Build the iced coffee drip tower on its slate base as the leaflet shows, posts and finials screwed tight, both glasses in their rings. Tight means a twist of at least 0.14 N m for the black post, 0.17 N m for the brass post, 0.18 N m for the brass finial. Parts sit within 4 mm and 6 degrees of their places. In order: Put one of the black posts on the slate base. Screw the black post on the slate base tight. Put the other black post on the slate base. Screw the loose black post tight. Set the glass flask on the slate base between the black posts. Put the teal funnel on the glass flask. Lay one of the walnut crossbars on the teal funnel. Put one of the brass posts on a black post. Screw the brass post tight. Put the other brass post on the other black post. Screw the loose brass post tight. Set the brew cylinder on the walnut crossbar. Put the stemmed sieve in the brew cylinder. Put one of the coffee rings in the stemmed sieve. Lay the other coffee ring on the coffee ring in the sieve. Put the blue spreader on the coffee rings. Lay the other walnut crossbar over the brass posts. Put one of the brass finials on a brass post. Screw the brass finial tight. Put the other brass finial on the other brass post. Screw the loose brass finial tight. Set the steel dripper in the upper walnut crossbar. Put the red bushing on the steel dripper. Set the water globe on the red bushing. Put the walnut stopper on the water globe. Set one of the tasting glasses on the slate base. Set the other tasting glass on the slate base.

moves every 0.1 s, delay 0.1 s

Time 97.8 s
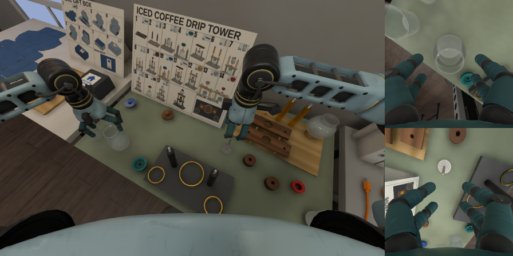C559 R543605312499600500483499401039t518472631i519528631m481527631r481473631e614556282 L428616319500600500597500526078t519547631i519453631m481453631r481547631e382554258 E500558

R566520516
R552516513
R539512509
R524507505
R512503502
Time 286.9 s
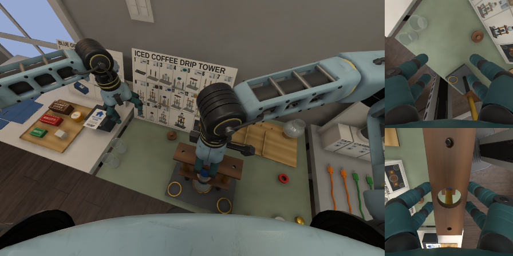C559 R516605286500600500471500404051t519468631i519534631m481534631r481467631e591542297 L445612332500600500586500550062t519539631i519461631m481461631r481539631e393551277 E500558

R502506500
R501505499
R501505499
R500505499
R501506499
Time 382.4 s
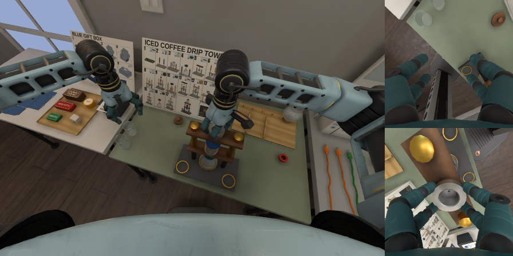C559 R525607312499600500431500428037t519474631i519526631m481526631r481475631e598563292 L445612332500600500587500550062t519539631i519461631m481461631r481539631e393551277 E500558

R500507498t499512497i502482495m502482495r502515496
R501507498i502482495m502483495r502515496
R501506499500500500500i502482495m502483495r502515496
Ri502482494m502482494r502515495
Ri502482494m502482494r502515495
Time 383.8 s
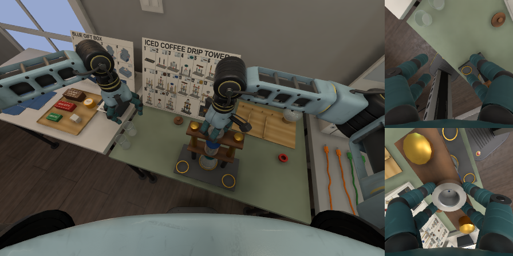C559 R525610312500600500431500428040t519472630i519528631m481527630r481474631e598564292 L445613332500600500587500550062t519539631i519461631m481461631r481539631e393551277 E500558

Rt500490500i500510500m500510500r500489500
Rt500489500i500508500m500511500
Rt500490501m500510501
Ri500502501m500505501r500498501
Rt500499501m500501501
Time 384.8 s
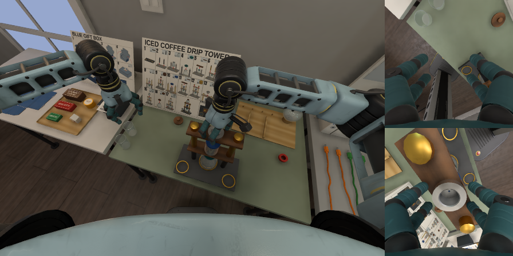C559 R525610312499600500431500428059t519461631i519536631m481538631r481465631e598564292 L445613332500600500587500550062t519539631i519461631m481461631r481539631e393551277 E500558

Rt500513498i500481496m500479496r500519496
R500500498t500501500i500507501m500505501r500492501
Ri500511501m500511501r500486501
Ri500513501m500513501r500484501
Ri500507500m500512501r500492500
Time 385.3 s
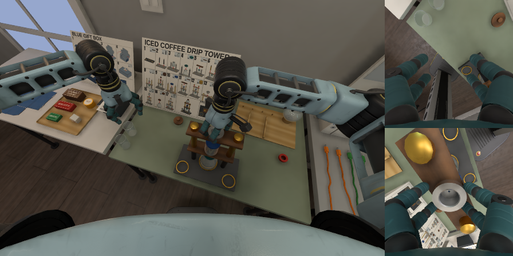C559 R525610312500600500431500428056t519462631i519534631m481532630r481467631e598564292 L445612332500600500586500550062t519539631i519461631m481461631r481539631e392551277 E500558

Rt500499501i500505500m500512501r500495500
R500492498t500497500i500503500m500511500r500497500
R501483499t500496500m500509500
R507473502m500500499
R515469505t500499500m500496500
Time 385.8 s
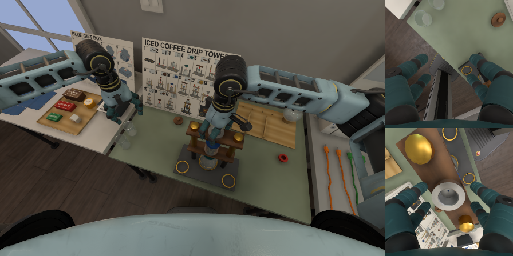C559 R525607312500600500431500428066t518459631i519541631m481547631r481459631e598562292 L445612332500600500587500550062t519539631i519461631m481461631r481539631e393551277 E500558

R533472511m500495500
R550479515m500496500
R567492519
R578507518
R582523516
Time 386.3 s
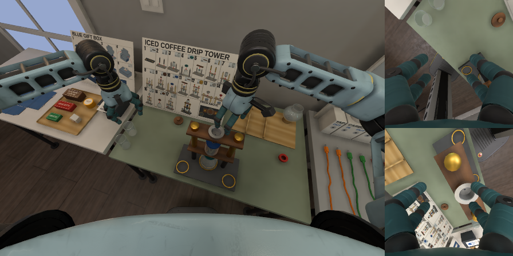C559 R538599317499600500431500428067t518458631i519541631m481542631r481459631e608559287 L445613332500600500587500550062t519539631i519461631m481461631r481539631e393551277 E500558

R582536512
R577547508
R573554504
R569560500
R566564497
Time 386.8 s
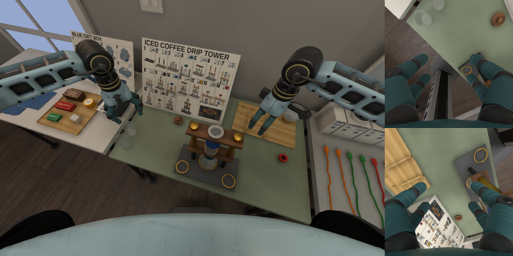C559 R572615322499600500431499428067t518458631i519541631m481541631r481459631e625560264 L445612332500600500587500550062t519539631i519461631m481461631r481539631e392551277 E500558

R563568495
R561570493
R559571492
R557572491
R555573491e498512498
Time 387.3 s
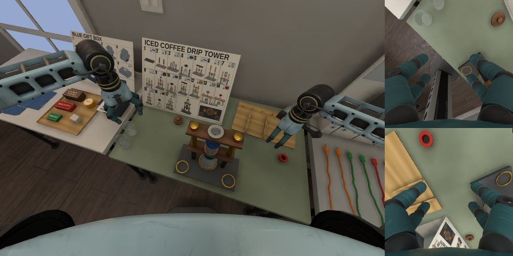C559 R597642321499600499431499428067t518458631i519541631m481541631r481459631e628563255 L445612332500600500587500550062t519539631i519461631m481461631r481539631e392551277 E500558

R553573490e495515504
R548567491
R542560492
R533548493
R524537495
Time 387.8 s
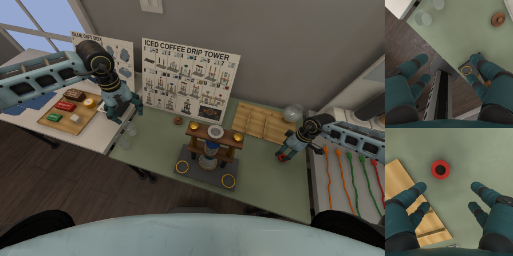C559 R615668318499600499431498428067t518458631i519541631m481541631r481459631e626568257 L445613332500600500587500550062t519539631i519461631m481461631r481539631e392551277 E500558

R514523496
R506512498
hold
hold
R499500499
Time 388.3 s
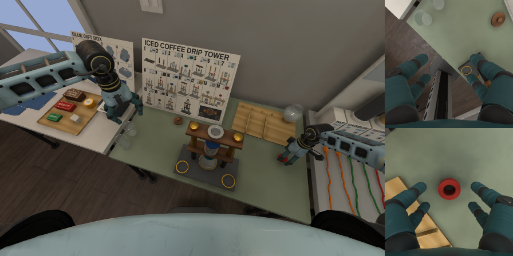C559 R621678317499600500431500428067t518458631i519541631m481541631r481459631e624573259 L445613332500600500587500550062t519539631i519461631m481461631r481539631e392551277 E500558

hold
hold
hold
R498499499
hold
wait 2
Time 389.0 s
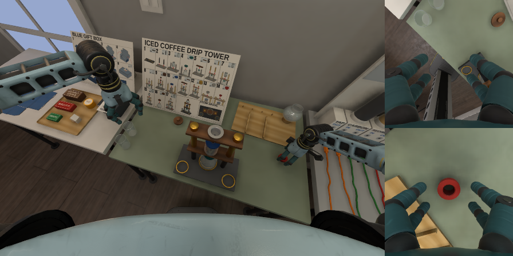C559 R621678317500600500431500428067t518458631i519541631m481541631r481459631e624573259 L445613332500600500587500550062t519539631i519461631m481461631r481539631e392551277 E500558

R499509499t500504500i500496500m500496500r500504500
R499518499500500499500t500512500i500488500m500487500r500512500
R499522499t500512500r500512500
R500518500t500512500i500488500m500488500r500512500
Rt500512500i500488500m500488500r500512500
Rt500512500i500488500m500488500r500512500
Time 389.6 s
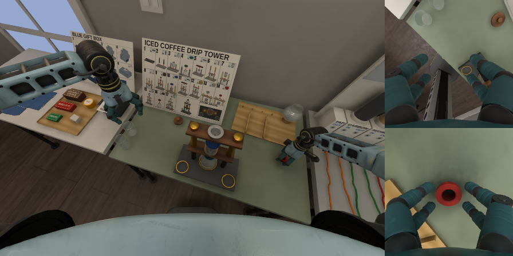C559 R621684317500600500431500428041t519472631i519529631m481529631r481471631e621577261 L445613332500600500587500550062t519539631i519461631m481461631r481539631e392551277 E500558

Rt500511500i500488500m500488500r500512500
R500500499t500502499i500496499m500497499r500504499
Rt500506498i500491497m500491497r500508497
Rt500511495i500484493m500484493r500515493
Rt500512495i500482493m500481493r500517493
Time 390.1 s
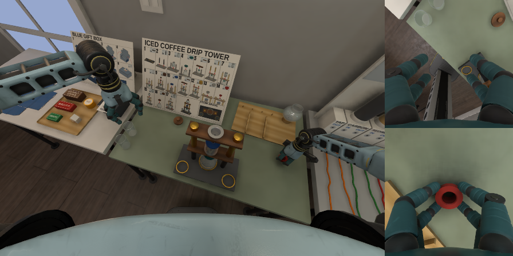C559 R621685317500600500431500428025t519480631i519521631m481521631r481480631e621577261 L445613332500600500586500550062t519539631i519461631m481461631r481539631e392551277 E500558

R499499499
R499497499m500483494
R499493499
R497486499500499500500
R492476498500495500500
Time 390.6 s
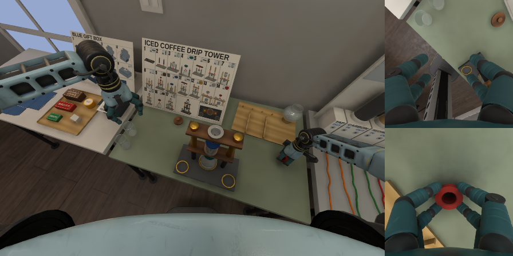C559 R621684317501600500431500428021t519482630i519519630m481520630r481481630e622576261 L445613332500600500587500550062t519539631i519461631m481461631r481539631e392551277 E500558

R482464497500490500500
R470452495500485500500
R458441494500482500500
R448434494499479501500
R443431495499478501500
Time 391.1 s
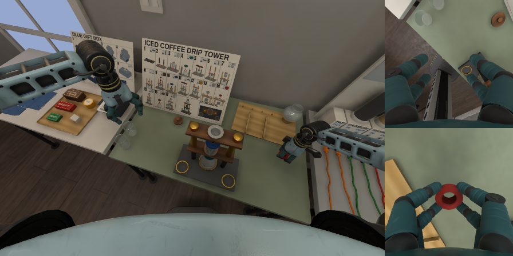C559 R611667316501600501444501417021t519482630i519519630m481520630r481481630e627567255 L445613332500600499587500550062t519539631i519461631m481461631r481539631e392551277 E500558

R440430496499477501500
R439430497499476500500
R439429499499475500500
R439430501499473500500
R439430504499471500500
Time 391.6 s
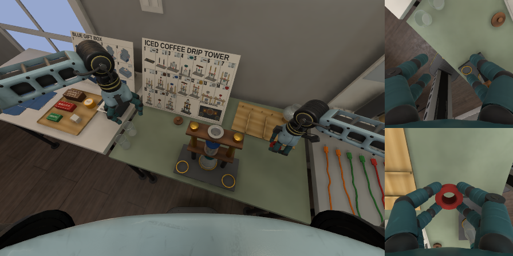C559 R588639315501600501473501404021t519482630i519519630m481520630r481481630e628561255 L445613332500600499587500550062t519539631i519461631m481461631r481539631e392551277 E500558

R439431506499469501500e485497537
R438432508499467500500e480495545
R436435508499465500500e474492551
R432439507499462500500e467492555
R427449502499460500500
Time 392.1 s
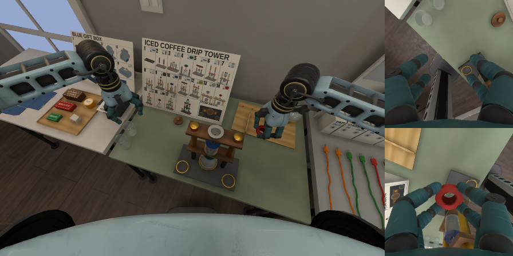C559 R563612318501600501516500401021t519482630i519519630m481520630r481481630e621559272 L445613332500600500587500550062t519539631i519461631m481461631r481539631e392551277 E500558

R423461495499459501500
R424476487499461501500
R430490482500466501500
R441499481500474501500
R455504483500483501500
